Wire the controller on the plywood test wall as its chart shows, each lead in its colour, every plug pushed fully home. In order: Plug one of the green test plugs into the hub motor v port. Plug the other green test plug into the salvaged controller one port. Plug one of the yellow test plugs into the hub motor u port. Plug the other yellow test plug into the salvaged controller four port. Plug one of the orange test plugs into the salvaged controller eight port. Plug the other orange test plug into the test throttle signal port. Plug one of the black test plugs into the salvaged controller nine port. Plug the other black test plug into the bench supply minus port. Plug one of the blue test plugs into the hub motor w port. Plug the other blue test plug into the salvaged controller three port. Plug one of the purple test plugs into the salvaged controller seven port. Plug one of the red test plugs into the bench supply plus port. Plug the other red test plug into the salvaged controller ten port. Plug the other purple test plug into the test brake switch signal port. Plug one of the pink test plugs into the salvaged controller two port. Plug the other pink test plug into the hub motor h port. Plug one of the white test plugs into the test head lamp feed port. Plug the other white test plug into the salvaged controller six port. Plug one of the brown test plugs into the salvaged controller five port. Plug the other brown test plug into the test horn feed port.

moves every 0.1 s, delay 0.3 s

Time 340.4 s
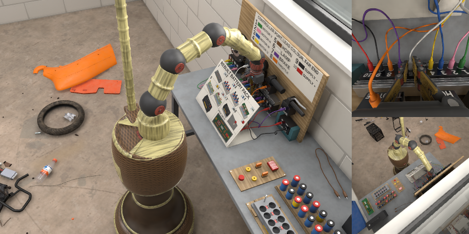C546 R619852639514599505464501593013e541720590

R499497499
hold
hold
R499497499500500500500
R499498499
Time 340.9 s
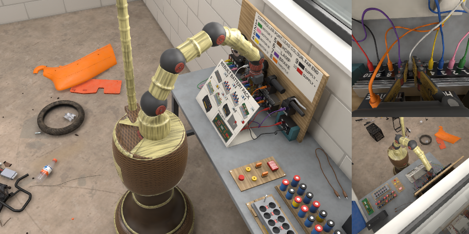C546 R619852639516599506464500593013e540719589

hold
hold
hold
R499498498500500500510
hold
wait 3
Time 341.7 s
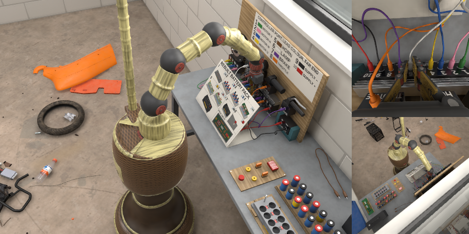C546 R619852639515599505464501593013e540719589

R499498499
hold
hold
R499497499
R497492498501499499500
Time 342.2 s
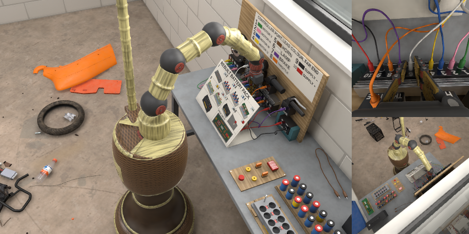C546 R619852639516599505464501593023e540719589

R493484497
R488471494501500500500
R484461491
R483453490500500502500
R483449488499501504500
R486447485498501504500
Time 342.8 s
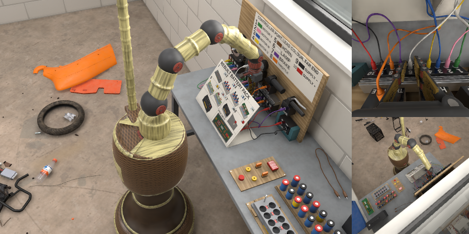C546 R616844637516598507463500593023e533711585

R489450479498501504500
R497461467
R506473455499502502517
R513487447
R516495445500502501500
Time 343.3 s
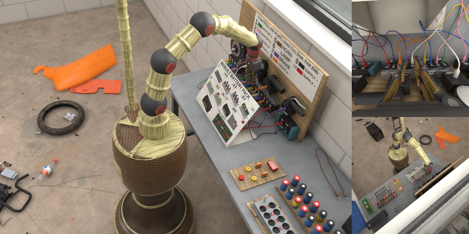C546 R609822631512599505464500593023e524700578

R517499445500503501500
R517498446
R517498446499502500500
R517498446499502500500
R517499446499503500500
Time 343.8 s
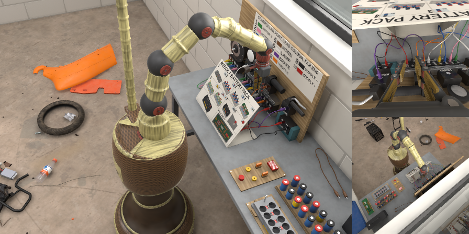C546 R615815605510599505468499595032e523695566

R518500446499504499500
R520501447499508499500
R521502448499513499500
R523504450499520499500
R525506451499525498500
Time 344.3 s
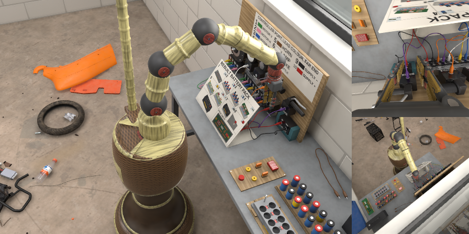C546 R624815577510599504472499596040e527695556

R527507454499530498500
R527509456499534498500
R527509459498536498500
R526509461498536498500
R525509464498535498500
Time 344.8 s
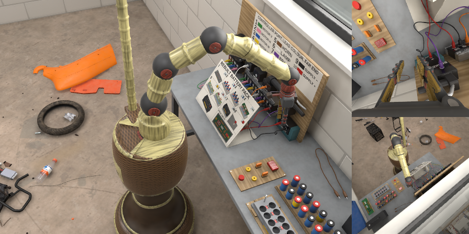C546 R636818551512599500509499600040e536700547

R523508467498532498500
R517505475498524498500
R510503485498515498500
R504500494499507498500
hold
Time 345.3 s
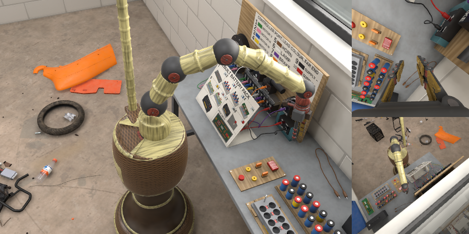C546 R650824531511599491566500575040e548709541

hold
R499498501499500500500
hold
hold
hold
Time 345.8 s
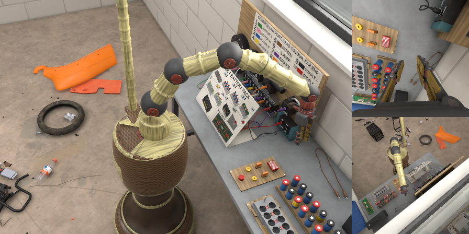C546 R653825526511599488576499566040e550712540

hold
R497498501
R497498502
hold
hold
R499498501
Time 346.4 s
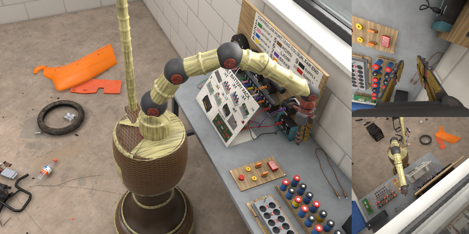C546 R653825526511599488576500565040e550712540

hold
B500498500
B500491500
B500480500
B500469500
B499458500
